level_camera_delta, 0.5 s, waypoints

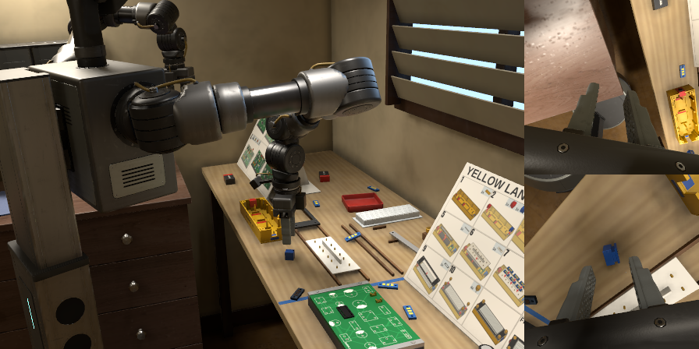R 35 580 1220, 0 100 0, 25 0 97, 39. L -288 329 1714, 1 100 0, 95 -1 -30, 29. Base. Camera 1415, -2 32 95, 100 6 0

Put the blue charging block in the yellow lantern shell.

R500545500500499500500 L500500499500500500500 B500500500
